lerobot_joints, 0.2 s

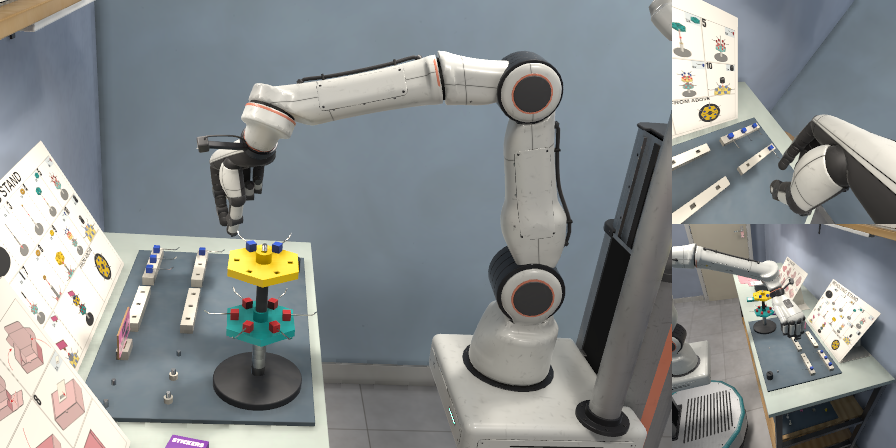R joints 6 5 102 -58 70 58, 601 -170 155, 0 -2 -100, 38 -93 2, 9, tips 21 45 176, 22 88 178, 9 62 105, -14 57 93, -31 56 84. Torso joints 334. Base. Camera 543 1111 721, -11 -91 -40, -99 8 9
{"j1.pos": 6.1, "j2.pos": 4.7, "j3.pos": 101.9, "j4.pos": -58.4, "j5.pos": 70.4, "j6.pos": 58.2, "grip.pos": 6, "thumb_x.pos": 21.2, "thumb_y.pos": 45.0, "thumb_z.pos": 176.3, "index_x.pos": 22.3, "index_y.pos": 87.9, "index_z.pos": 178.2, "middle_x.pos": 9.1, "middle_y.pos": 61.9, "middle_z.pos": 104.9, "ring_x.pos": -14.3, "ring_y.pos": 57.2, "ring_z.pos": 93.5, "little_x.pos": -30.9, "little_y.pos": 56.0, "little_z.pos": 84.4, "t1.pos": 333.9, "forward.pos": 0.0, "left.pos": 0.0, "turn_left.pos": 0.0}

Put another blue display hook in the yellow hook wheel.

{"j1.pos": 9.1, "j2.pos": 12.1, "j3.pos": 96.7, "j4.pos": -60.7, "j5.pos": 71.2, "j6.pos": 63.9, "grip.pos": 6, "thumb_x.pos": 21.4, "thumb_y.pos": 45.0, "thumb_z.pos": 176.3, "index_x.pos": 22.1, "index_y.pos": 87.8, "index_z.pos": 178.1, "middle_x.pos": 9.0, "middle_y.pos": 61.9, "middle_z.pos": 105.1, "ring_x.pos": -14.4, "ring_y.pos": 57.2, "ring_z.pos": 93.0, "little_x.pos": -30.5, "little_y.pos": 56.0, "little_z.pos": 84.5, "t1.pos": 333.8, "forward.pos": 0.0, "left.pos": 0.1, "turn_left.pos": 0.0}
